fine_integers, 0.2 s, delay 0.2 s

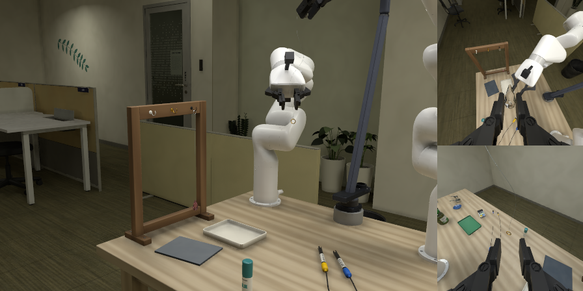R 347 -16 443, 64 62 -45, 69 -72 -1, 29. L 400 72 680, -13 -75 -64, -99 17 0, 18. Camera 1281 674 540, -68 -71 -19, -72 69 0
34709,-1597,44286,-22176,-8858,-13555,2934,39978,7205,67963,15308,-18206,7157,1841

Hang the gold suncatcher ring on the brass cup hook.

34467,1247,42878,-24219,-5661,-14839,2934,39979,7229,67980,15314,-18201,7174,1366
